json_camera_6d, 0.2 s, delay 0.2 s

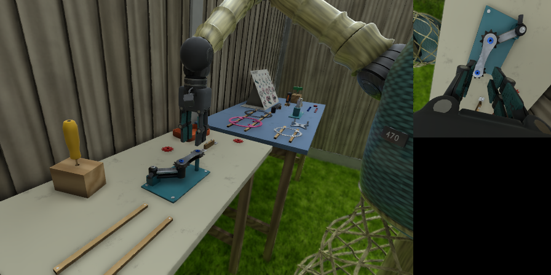R -40 -4 638, -6 92 38, -89 -22 40, 36. Camera 369, 6 -92 -38
{"arm": {"position": [-0.040, -0.004, 0.638], "rotation": [-0.449, 0.319, -0.835, -0.892, -0.220, 0.395], "gripper": 0.036}}

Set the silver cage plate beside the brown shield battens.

{"arm": {"position": [-0.048, 0.023, 0.621], "rotation": [-0.514, 0.299, -0.804, -0.856, -0.242, 0.457], "gripper": 0.036}}
